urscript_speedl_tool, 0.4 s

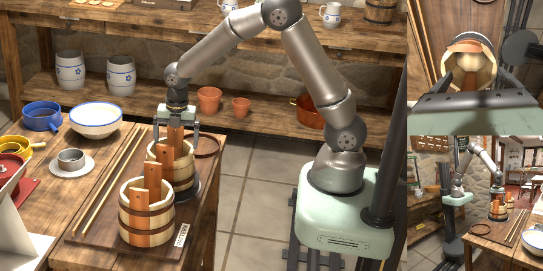R -48 864 1433, 0 100 0, 100 0 -8, 108. Base. Camera 1042, 2 50 86, 100 -4 0

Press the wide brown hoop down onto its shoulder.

speedl(in_tool([0.008, -0.072, -0.001, 0.00, 0.00, 0.57]), a=5)
rq_move(5)
set_base([0.000, 0.000, 0.000])
